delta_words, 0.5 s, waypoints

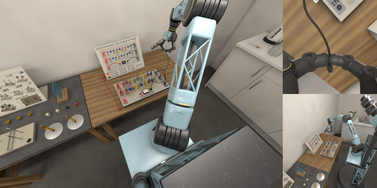R 226 589 879, -11 99 -9, -94 -7 35, 0, tips 0 -13 158, 30 125 157, 0 7 161, -30 121 160. Base. Camera 789, 0 83 56, 100 0 0

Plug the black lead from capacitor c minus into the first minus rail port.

R left 77 up 22 near 62 tipnear 32 cw 13 tipleft 15 open 1t500508496i500502499m500487492r500505496 B500500500
